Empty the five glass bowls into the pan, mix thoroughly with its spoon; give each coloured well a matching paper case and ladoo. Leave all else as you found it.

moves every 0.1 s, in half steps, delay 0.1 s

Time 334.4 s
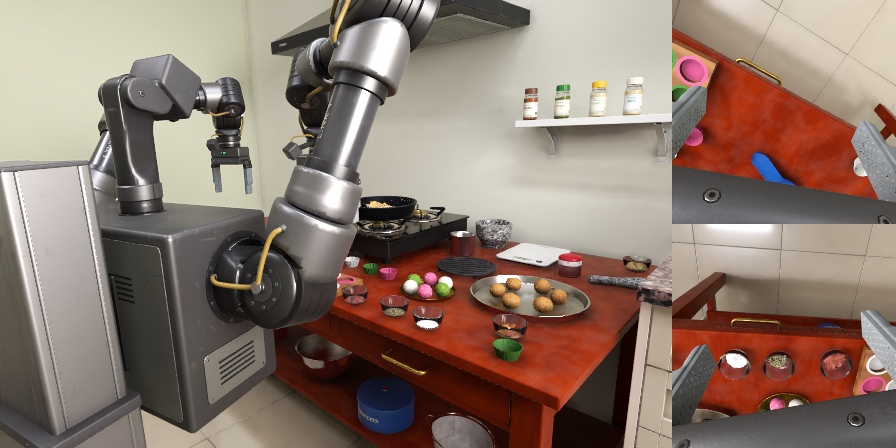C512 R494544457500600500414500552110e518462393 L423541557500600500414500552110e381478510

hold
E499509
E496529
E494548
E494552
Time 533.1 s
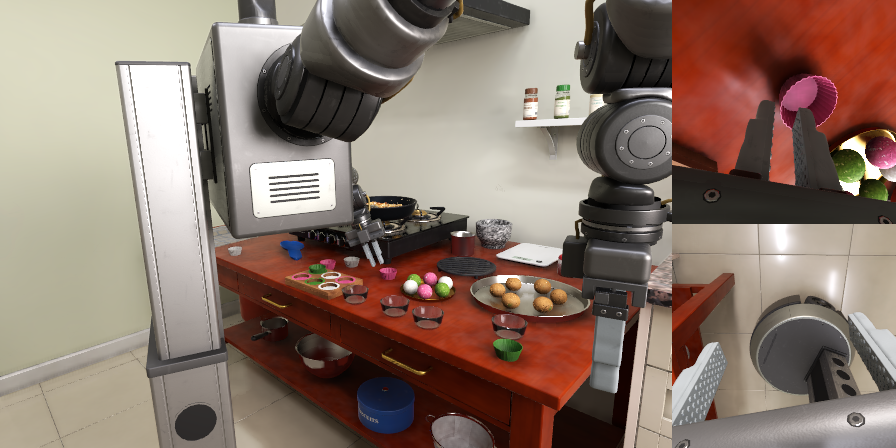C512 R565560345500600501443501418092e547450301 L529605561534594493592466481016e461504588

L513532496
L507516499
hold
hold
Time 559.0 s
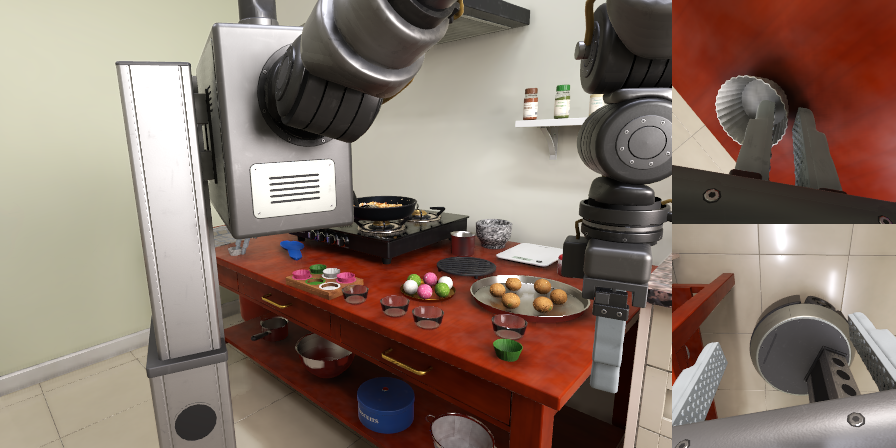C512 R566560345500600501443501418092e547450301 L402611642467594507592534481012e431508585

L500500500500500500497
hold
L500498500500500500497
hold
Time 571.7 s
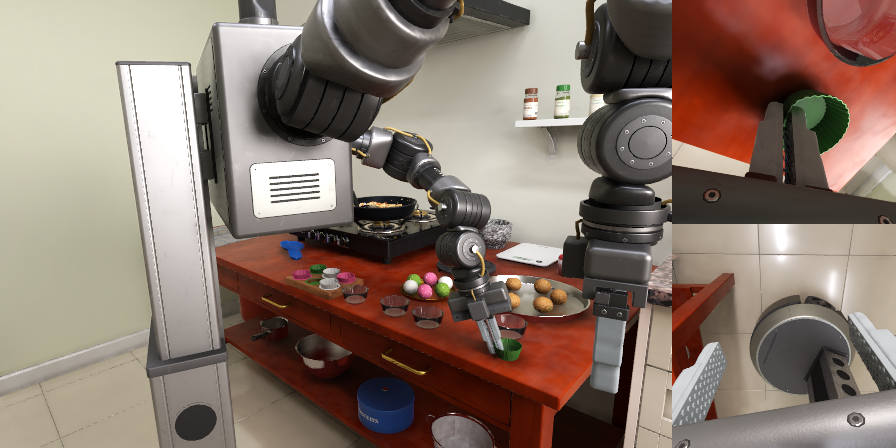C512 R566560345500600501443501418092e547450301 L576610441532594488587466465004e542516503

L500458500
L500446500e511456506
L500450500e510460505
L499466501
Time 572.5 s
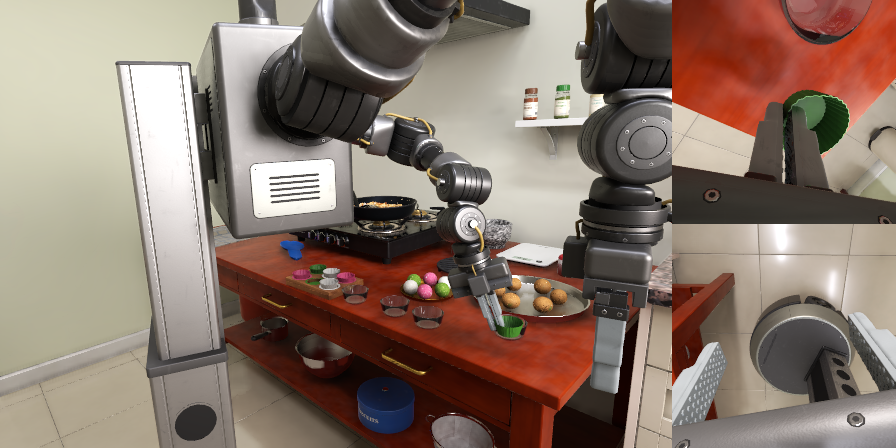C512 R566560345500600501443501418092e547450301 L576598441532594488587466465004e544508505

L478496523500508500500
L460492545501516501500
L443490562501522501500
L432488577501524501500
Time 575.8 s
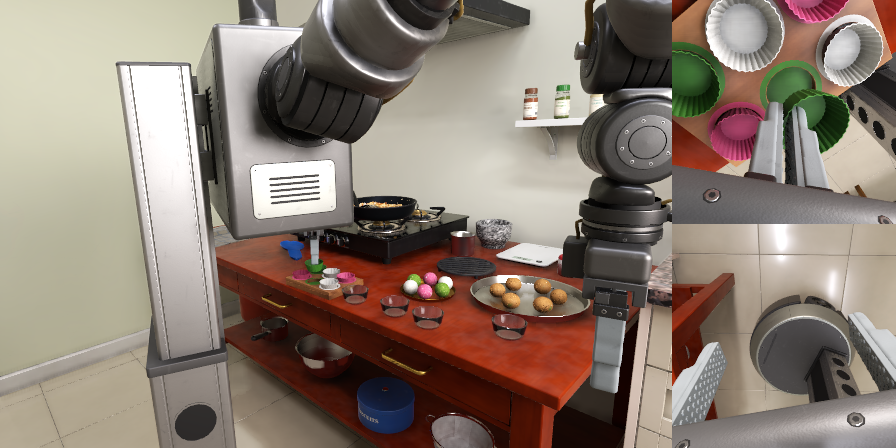C512 R566560345500600501443501418092e547450301 L481596548499597477494477403004e437494588

L500512500
L500524500
L500536500
L500540500
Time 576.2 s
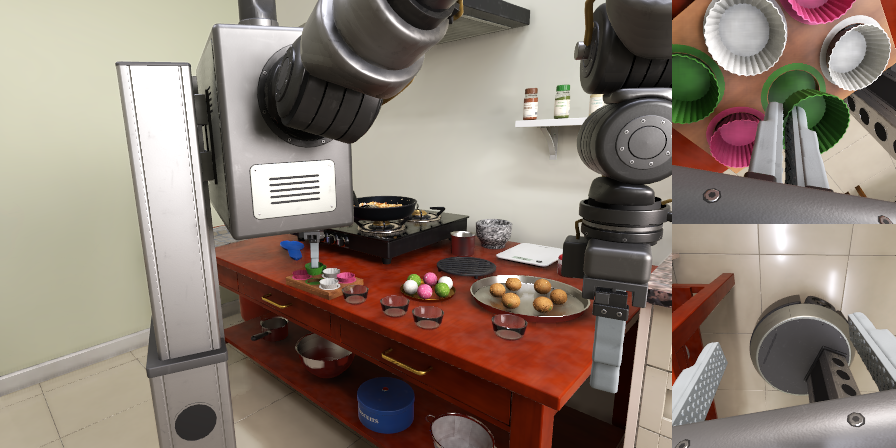C512 R566560345500600501443501418092e547450301 L481600548498597477494477403004e440495589

L500534500501500499500
L500526500501500499511e509518497
Le496512498
hold
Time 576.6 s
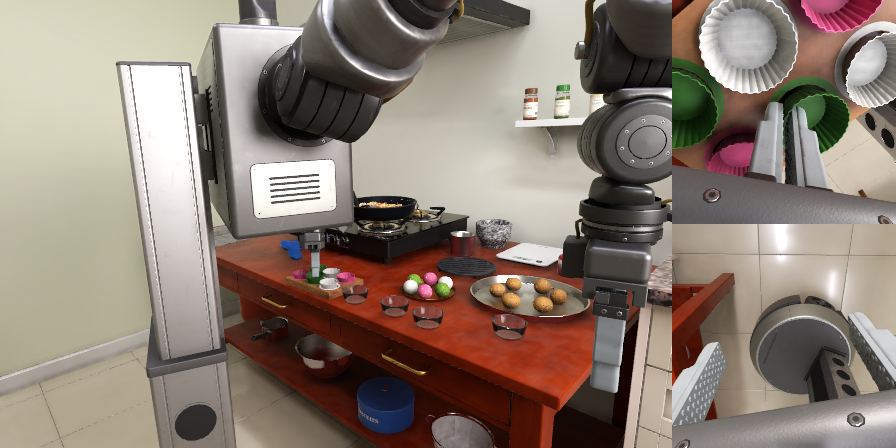C512 R566560345500600501443501418092e547450301 L480606548499597478493478403010e441498589

L500500500
L500500500
hold
hold
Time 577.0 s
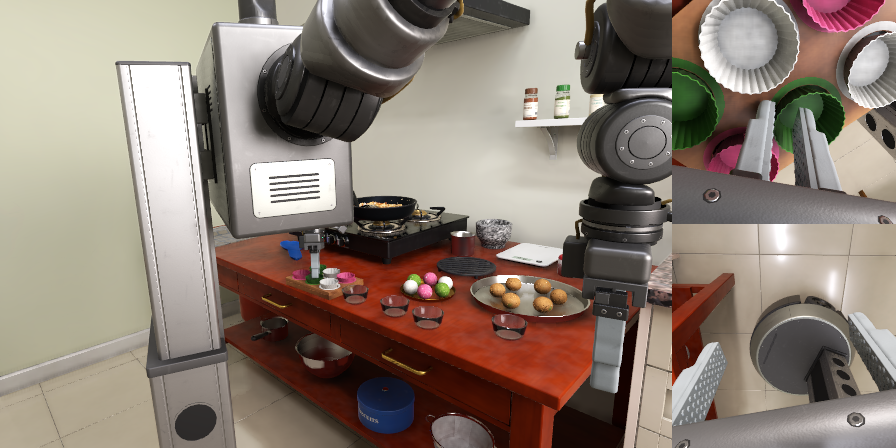C512 R566560345500600501443501418092e547450301 L481606548499597478493478403015e441498589

hold
L500486503
L503470506500500500535
L510448505501498501500
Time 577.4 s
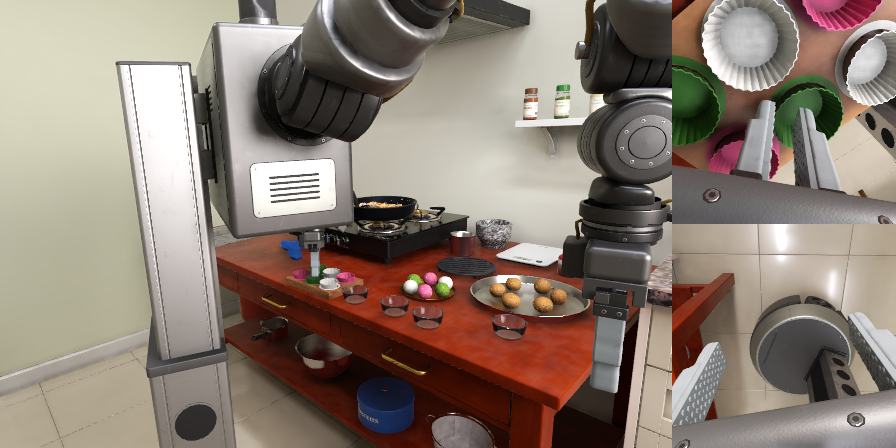C512 R566560345500600501443501418092e547450301 L481603549499597478493478403015e439497588

L521438502503494503500
L554456493506484503500
L587482484507476504500
L605498481508472503500
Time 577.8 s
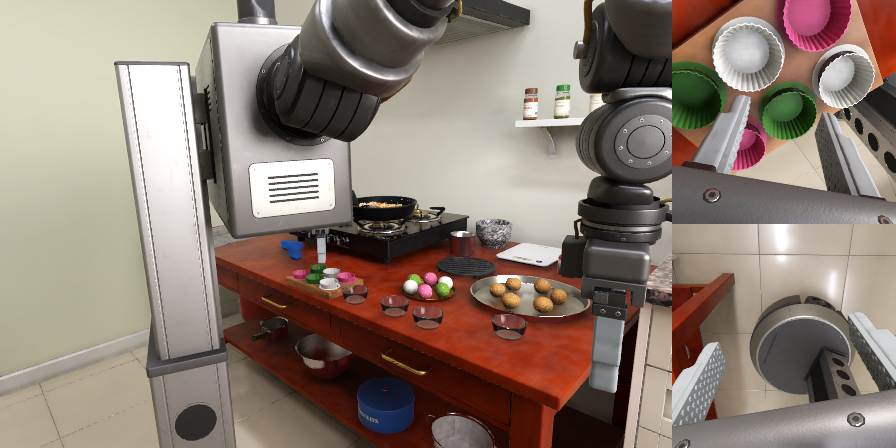C512 R565559345501600501443501418092e547450301 L491594547499598481504481402050e447495589

L611502478508470503500e625506495
L608502478510470502500e629498486
L607500479511470503500e625500479
L604500479511470503500e614506473
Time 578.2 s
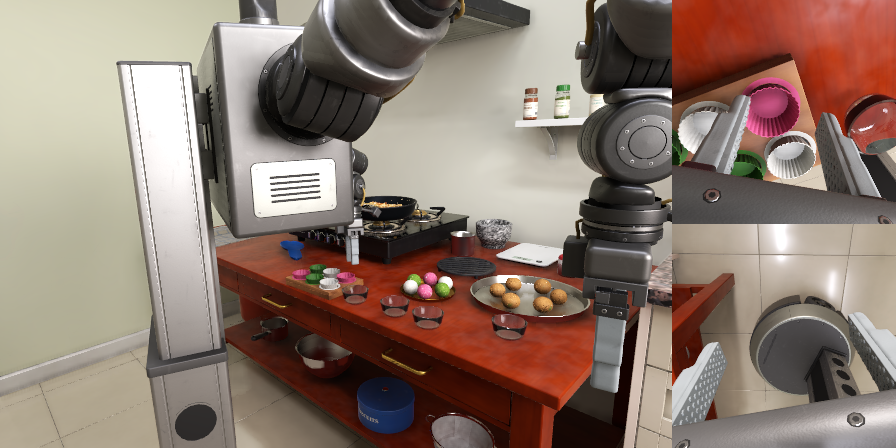C512 R566559345500600500443501418092e548450301 L514594543501599488526488404050e473496587

L604500479510470502500e612502464
L605500481510472502500e605502459
L605500481510472502500e599504454
L600500481510472502500e591504451
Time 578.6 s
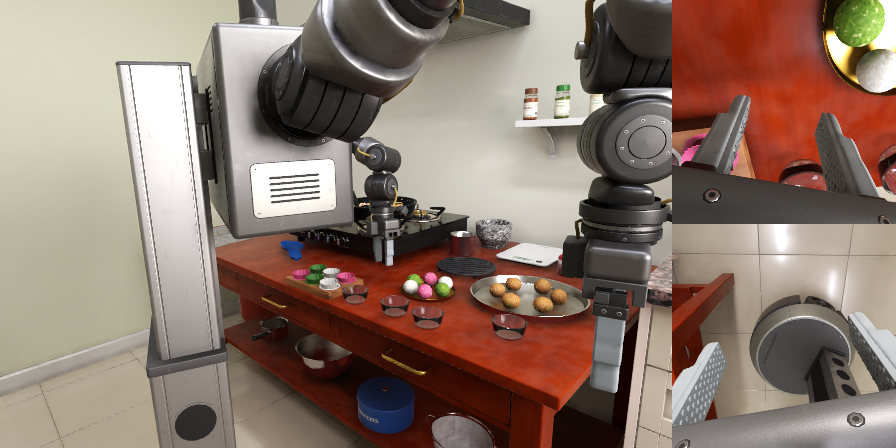C512 R566560345500600500443501418092e547450301 L536594539500600495545495411050e496497578

L593500482510474502500e584500449
L568500485507480502500e561500459
L541500491504488502500e538498473
L519500496
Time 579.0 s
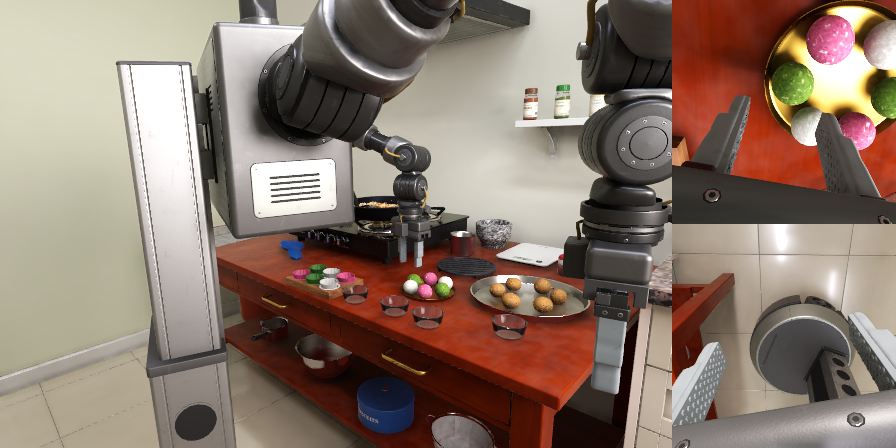C512 R566560345500600501443501418092e547450301 L551595536499600500558500419050e509497570

L506500500
hold
hold
hold
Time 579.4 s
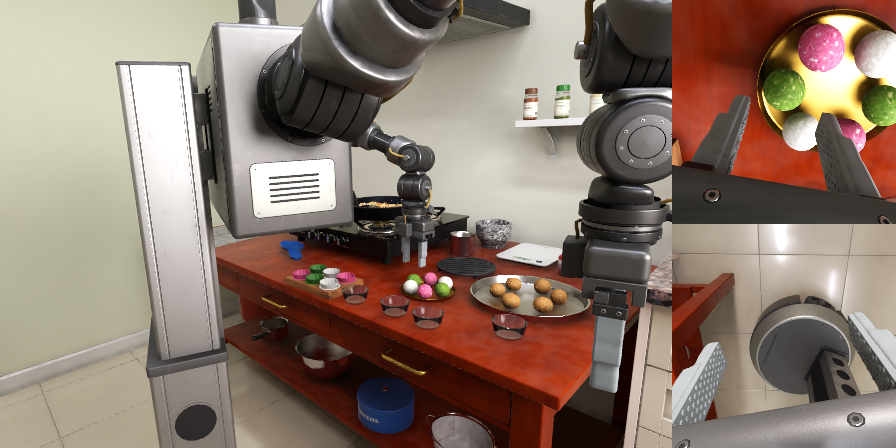C512 R566560345500600501443501418092e547450301 L552595536499600500558500419050e510497569

L500514500501500499500
L499530501500500497500
L499546501
L501552501
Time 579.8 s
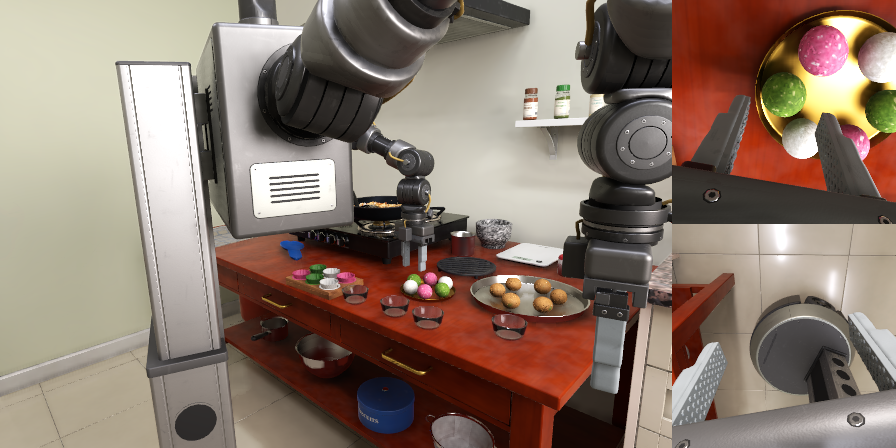C512 R566560345500600501443501418092e547450301 L552600536500600500558500419050e510501569

L500548500
L501536499
L500520500
hold
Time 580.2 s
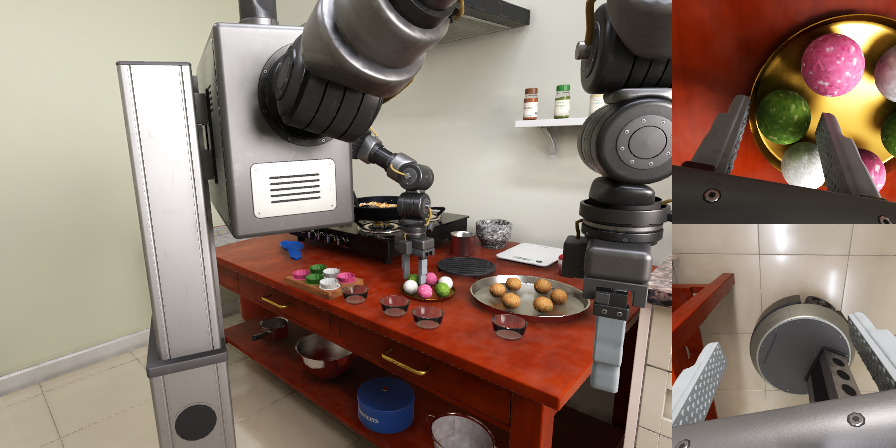C512 R566560345500600501443501418092e547450301 L552608536500600500558500419050e511506567

hold
L499498499500500500497
hold
L500500500
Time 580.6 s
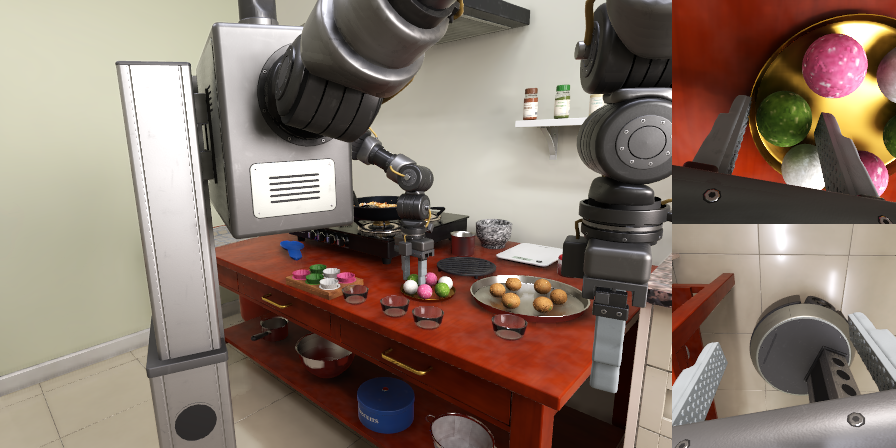C512 R566560345500600501443501418092e547450301 L552608536500600500558500419047e511506567

L500500500500500500497
hold
L499500501500500500497
hold
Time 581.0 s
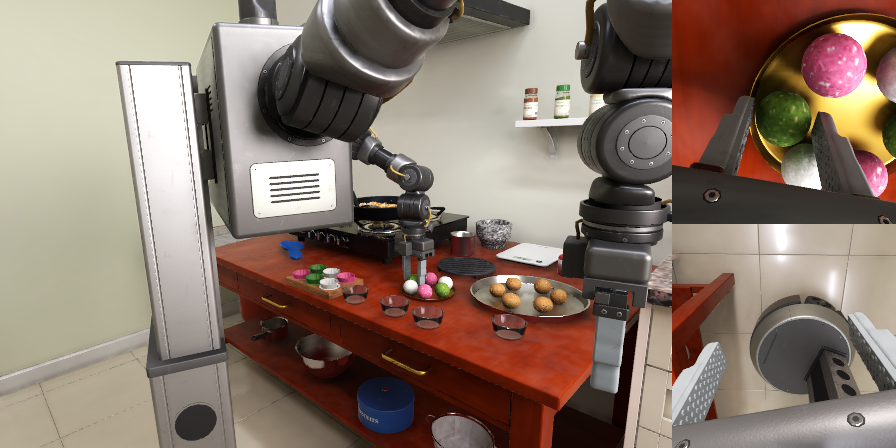C512 R566560345500600501443501418092e547450301 L552608536500600500558500419041e511506567

L500500500500500500497
hold
hold
L500498500
L500488500
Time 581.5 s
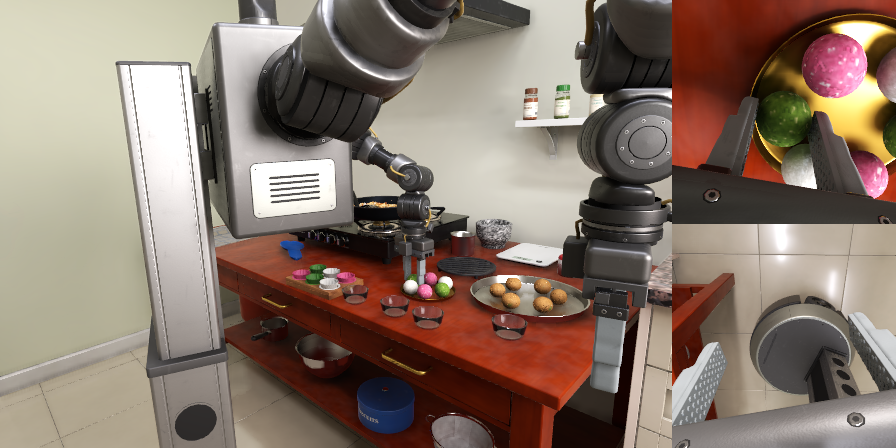C512 R566560345500600501443501418092e547450301 L552608536500600500558500419039e511506567

L500474500
L500456500
L500442500
L500448500
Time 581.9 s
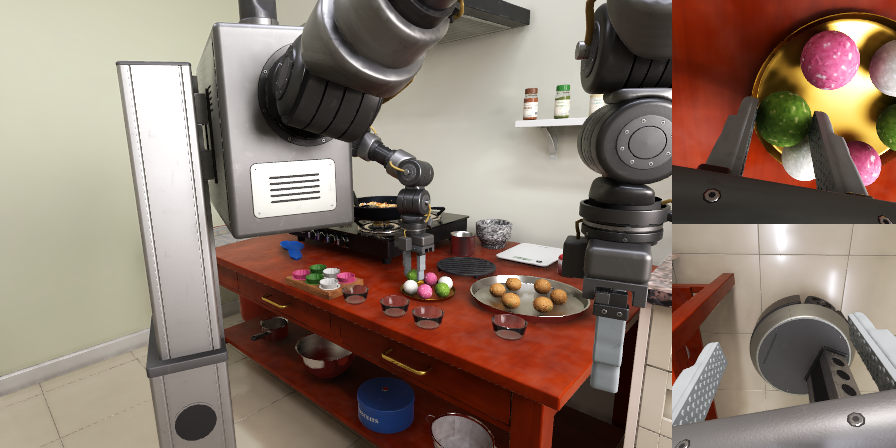C512 R566560345500600501443501418092e547450301 L552601536500600500558500419039e510501569

L497464500
L499484501
hold
L500500500
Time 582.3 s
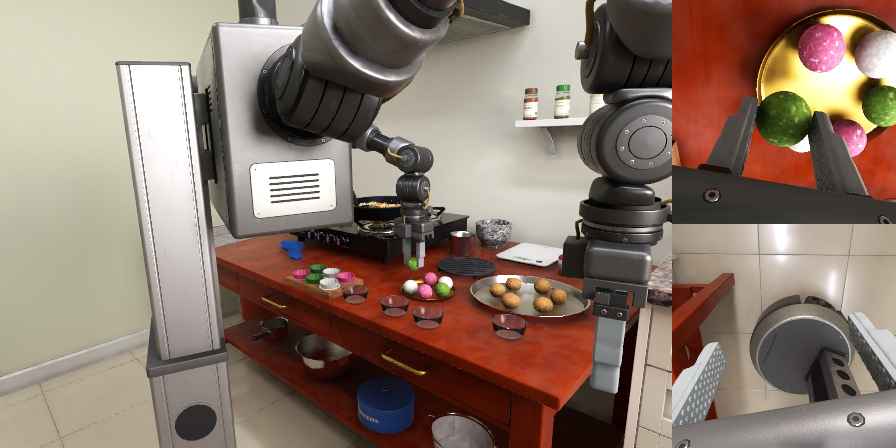C512 R566560345500600501443501418092e547450301 L552595536500600500558500419039e509498570

hold
hold
L486496505500504500500
L468492513500510500500
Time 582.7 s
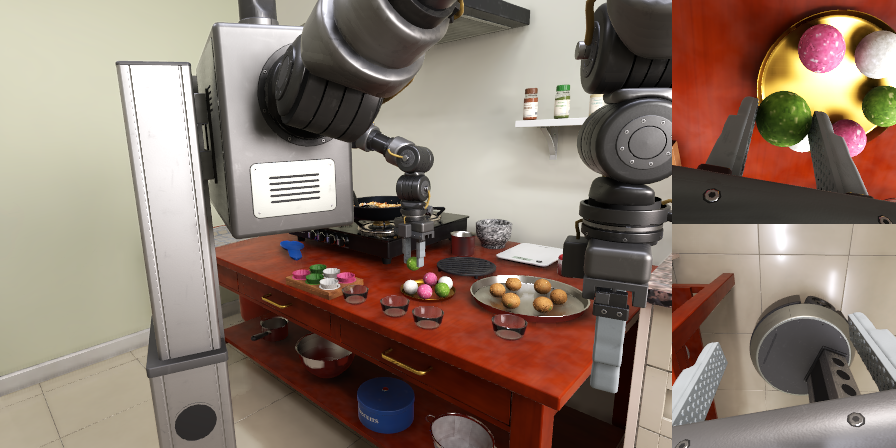C512 R566560345500600501443501418092e547450301 L551595536500600500558500418039e509498570

L443484526500518500500
L418480536500526500500e435474545
L401478541500532500500e418472550
L397480542500532500500e404484549
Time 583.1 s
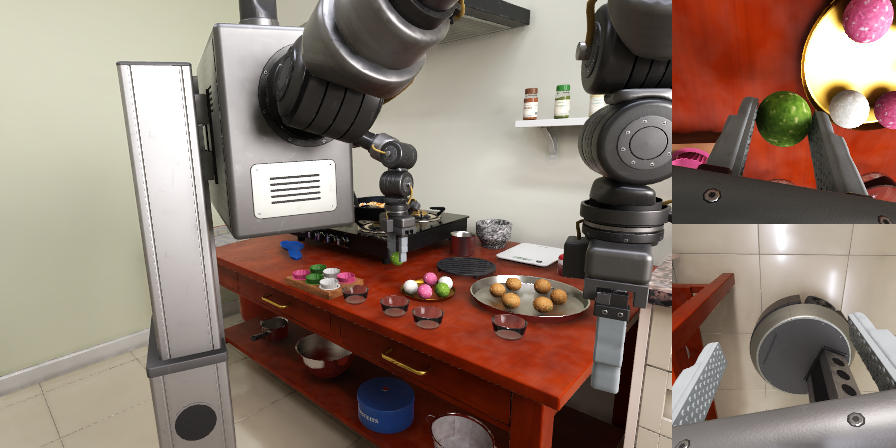C512 R566560345500600501443501418092e547450301 L535591543501600500543500410039e496494579

L397484545500532500500e398488543
L398492543500532500500
L397498542499534501500
L394504545500534503500
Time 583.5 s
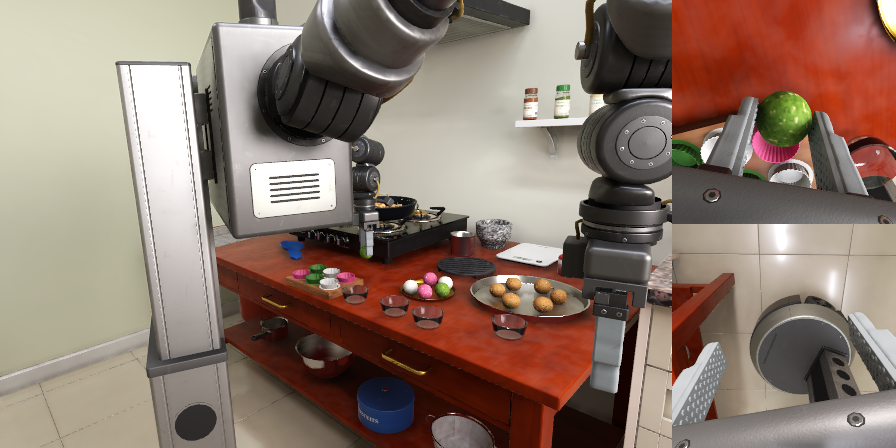C512 R566560345500600501443501418092e547450301 L514589552501600500520500402039e472492587

L395510543501532501500
L398514543500532500500
L401516544500532500500
L410516538500530500500
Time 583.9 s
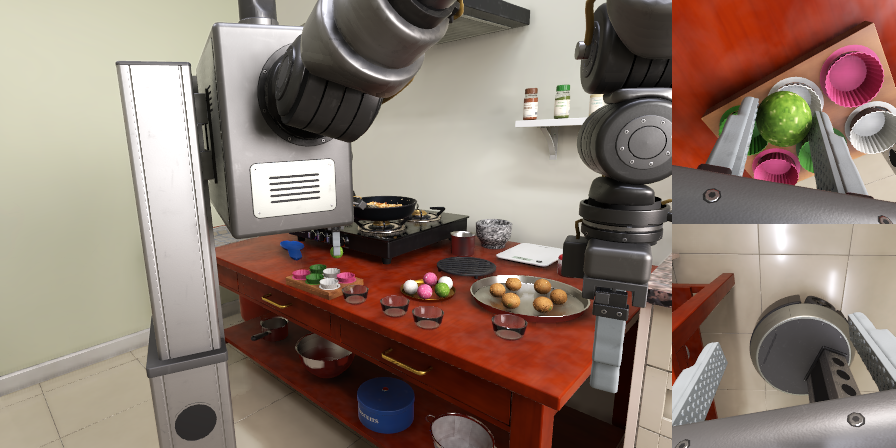C512 R566560345500600501443501418092e547450301 L492592561501600500496500400039e447493589

L428512529500522500500
L457508518500514500500
L481504509
hold
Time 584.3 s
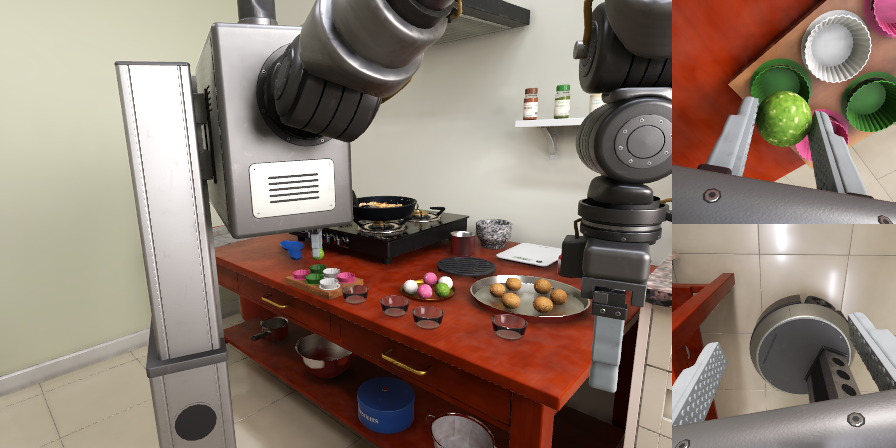C512 R565559345500600501443501418092e547450301 L481594566500600500484500401039e434493588

L500500500
hold
hold
hold
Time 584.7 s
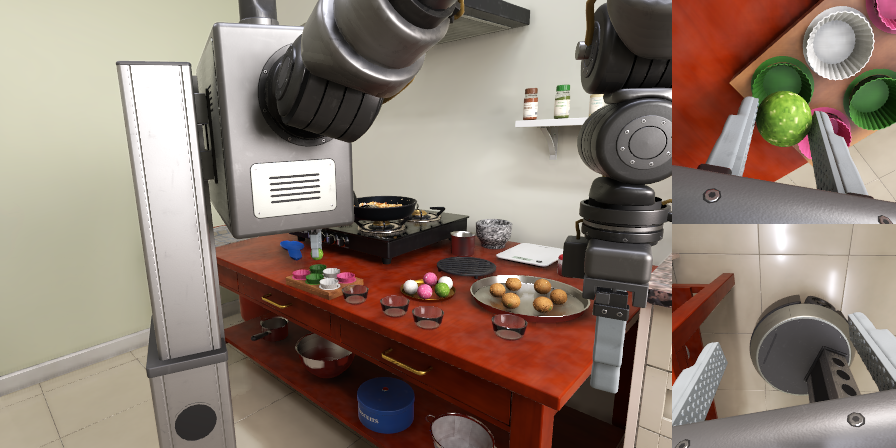C512 R566560345500600501443501418092e547450301 L481594566500600500485500401039e434493588

L501512501500502500500
L501524501
L501538501
L501542501
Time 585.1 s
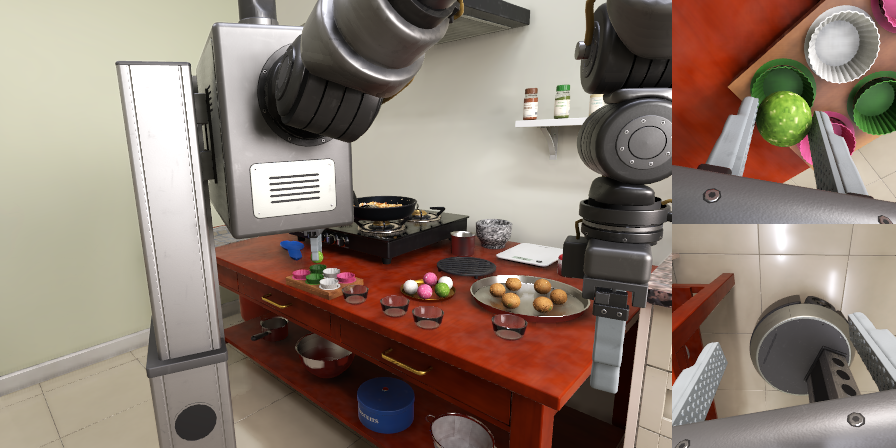C512 R566560345500600501443501418092e547450301 L481598566500600500484500401039e436494588

L500536500
L500526500500500500511
L500514500
hold
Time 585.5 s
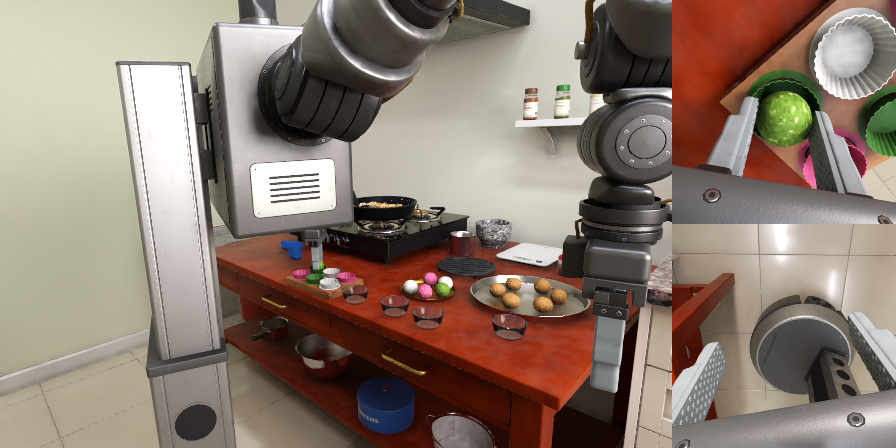C512 R566560345500600501443501418092e547450301 L482604566500600500484500401042e439496588

hold
L499504501500500500500
hold
hold
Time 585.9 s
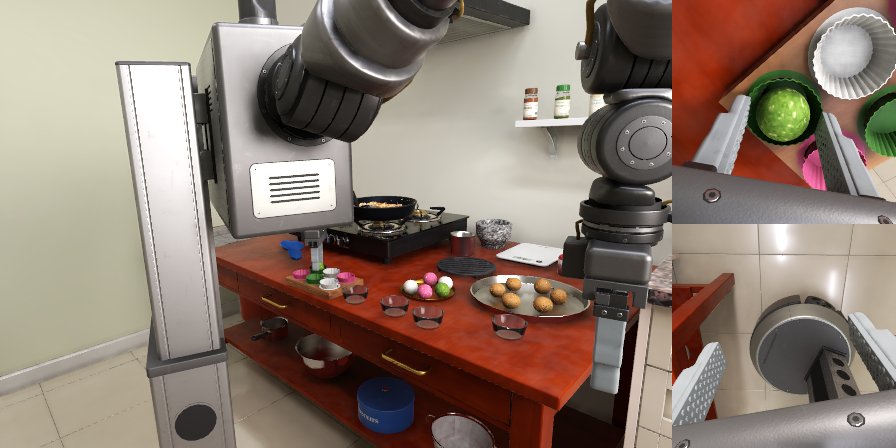C512 R566560345500600501443501418092e547450301 L481604566500600500483500401050e438496588

L499490501
L501472501
L514450492500504500500
L529440481500512500500
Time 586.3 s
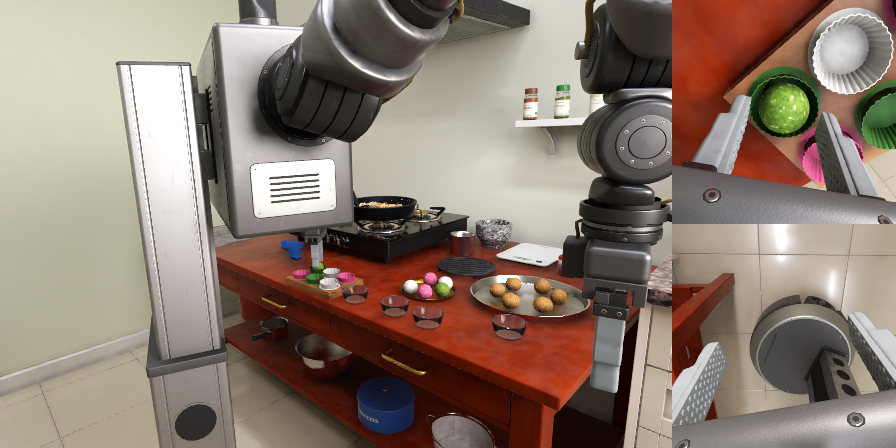C512 R565559345500600500443501418092e547450301 L482598565500600500483500402050e437495588

L559458464500524500500e570486508
L582486447499532501500
L595500441500536503500
L597504439501538501500
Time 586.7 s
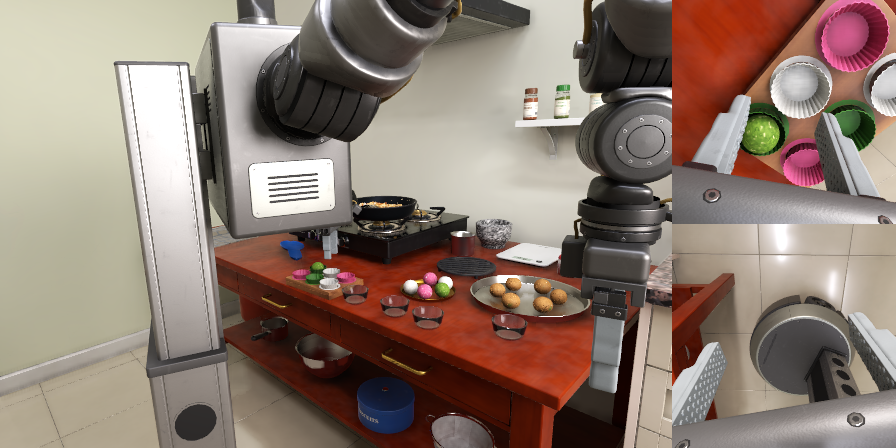C512 R566560345500600501443501418092e547450301 L498593556500600500463500407050e457493589

L594504439500538500500
L591502439499538499500
L594502439499538499500
L595502441500538500500e616500457
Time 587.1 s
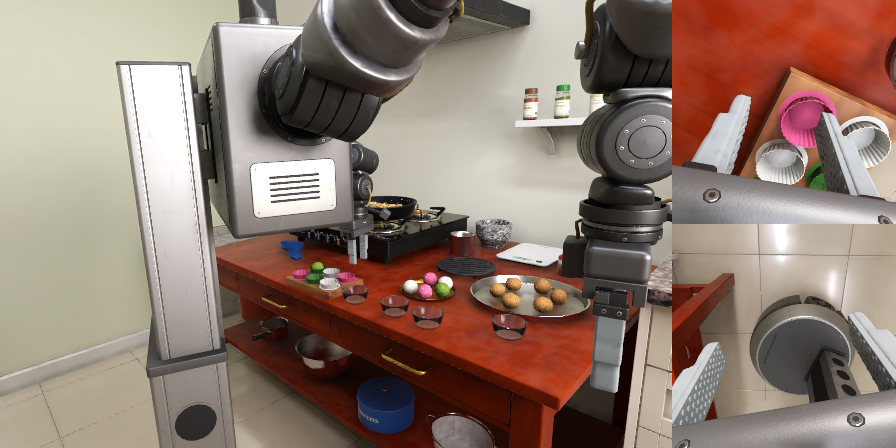C512 R565559345500600501443501418092e547450301 L517594543500600500438500421050e484495584

L597502439500538500500e613498448
L597502439500538500500
L591502442500536500500
L582502447499534499500
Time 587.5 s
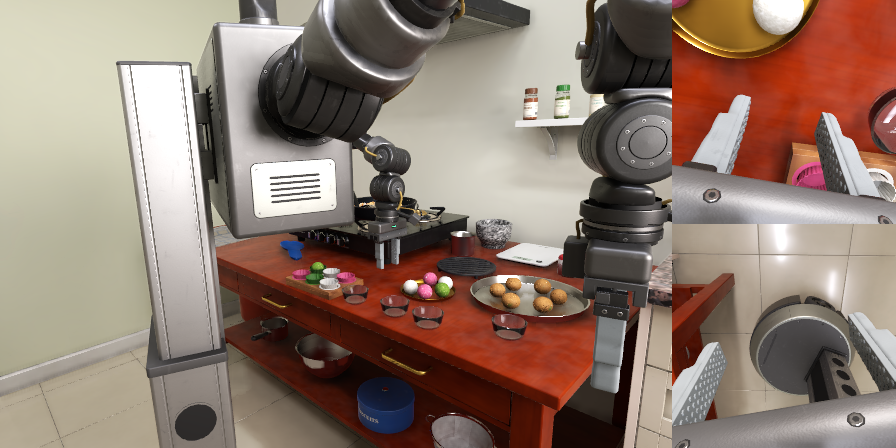C512 R566560345500600501443501418092e547450301 L538595530499600500419499441050e506496572

L561502459499526499500
L540502473500516497500
L519500488501508499500
L506500497
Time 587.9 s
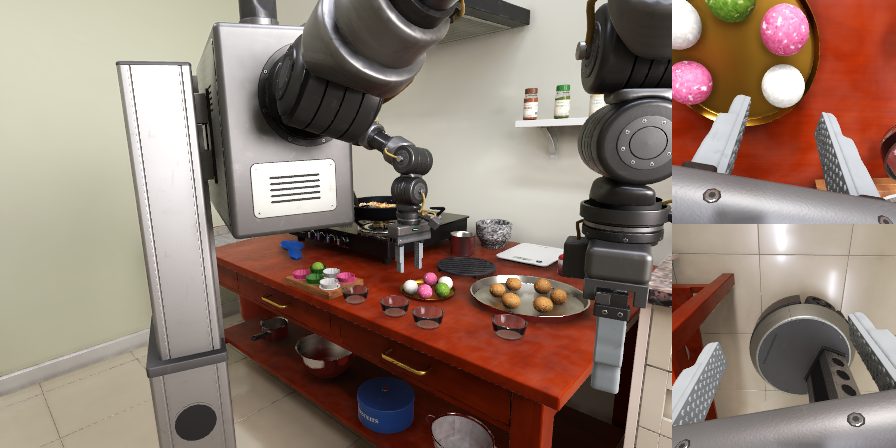C512 R566560345500600501443501418092e547450301 L547595524500600500412500453050e515496566

hold
hold
hold
L500514500
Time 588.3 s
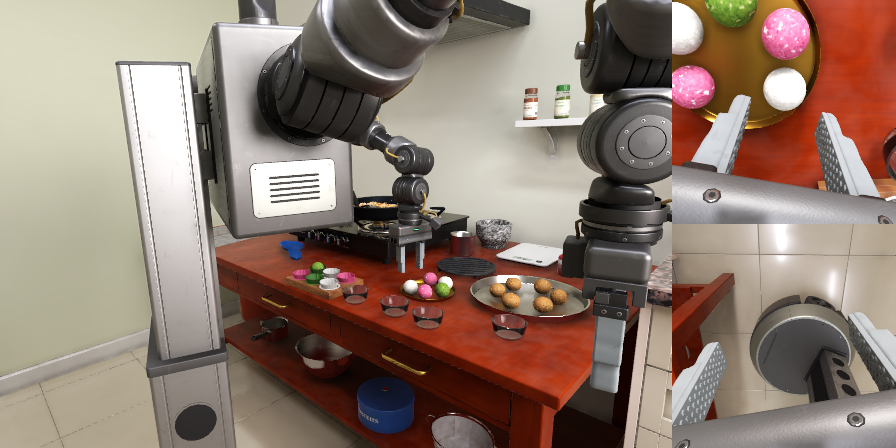C512 R566560345500600501443501418092e547450301 L547595524500600500412500453050e515496566

L500530497
L499544499499498499500
L500550500
L500546500
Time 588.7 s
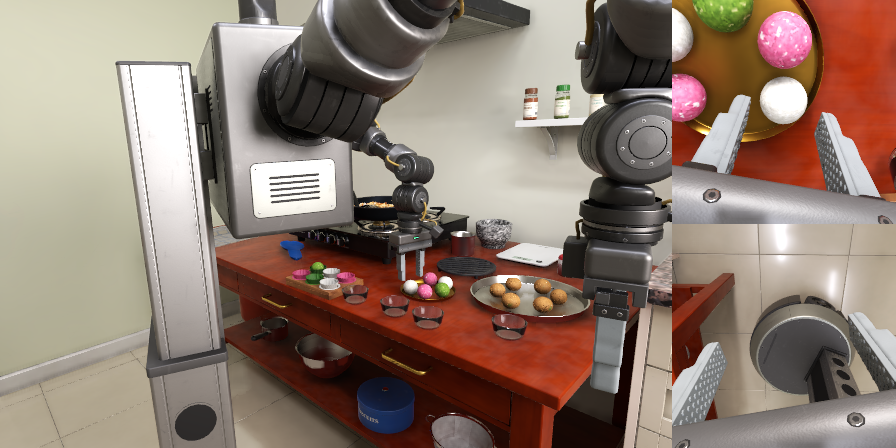C512 R566560345500600501443501418092e547450301 L547603524500600500412500452050e515502565

L500536500
L500520500
L500506500
hold
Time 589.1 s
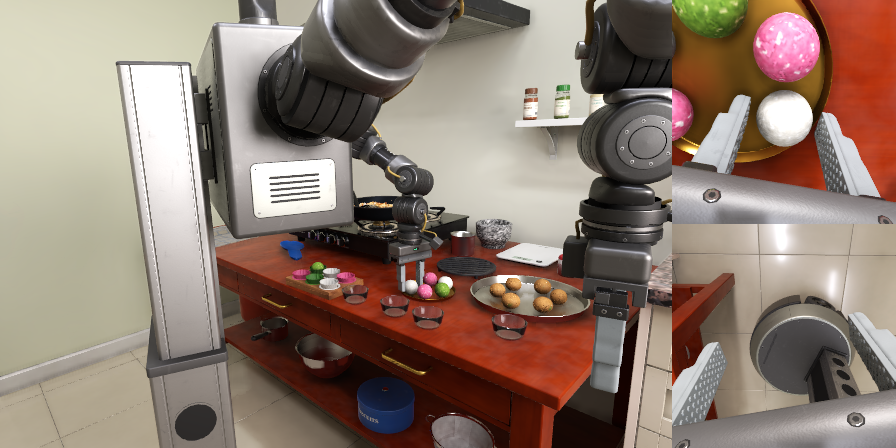C512 R566560345500600501443501418092e547450301 L547608524500600500412500452050e515505564

L500498500500500500497
hold
L500500500
L500500500500500500497
hold
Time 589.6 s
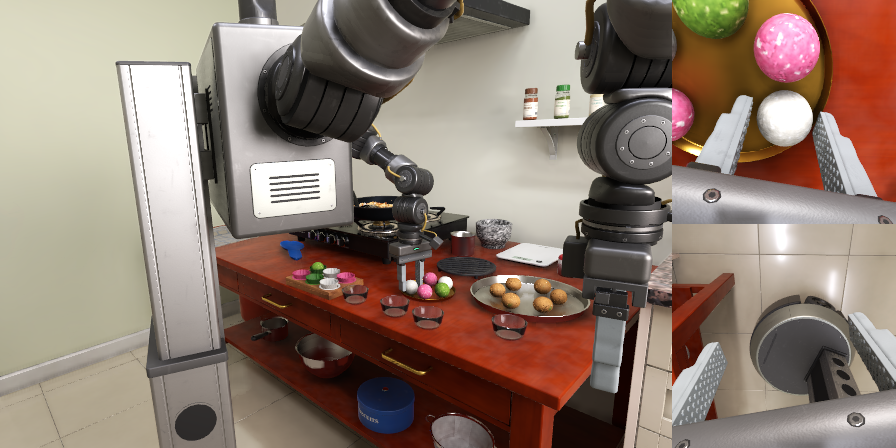C512 R566560345500600501443501418092e547450301 L547608524500600500412500452044e515505564

L500500500500500500497
hold
L499500499500500500497
hold
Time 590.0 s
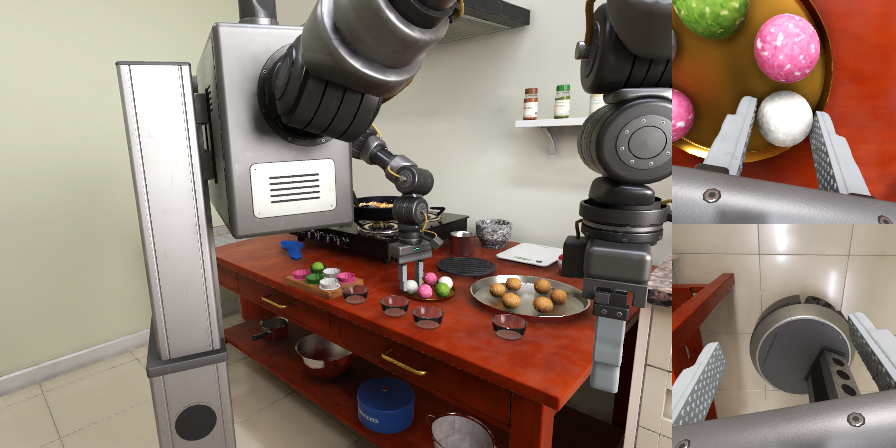C512 R566560345500600501443501418092e547450301 L547608524500600500412500452039e515505564

hold
L500498500
L500488500
L500474500
L500456503
